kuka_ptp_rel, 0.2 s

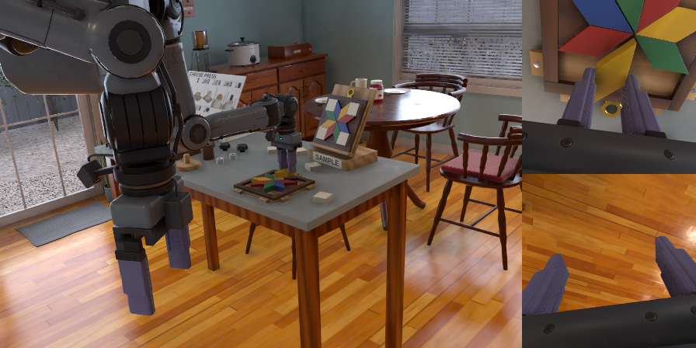R joints -32 107 14 119 -67 4 126, 356 -448 280, 0 0 -100, 0 100 0, 94. L joints 1 3 56 92 6 -95 -3, 259 598 58, 0 0 -100, -86 50 0, 30. Torso joints 689. Base. Camera 646 -936 607, -28 90 -34, 96 28 -7

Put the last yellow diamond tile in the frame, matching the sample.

L: PTP_REL {A1 0.03, A2 0.01, A3 0.08, A4 -0.17, A5 -0.03, A6 0.14, A7 -0.05}
L: GRIP(0.0)
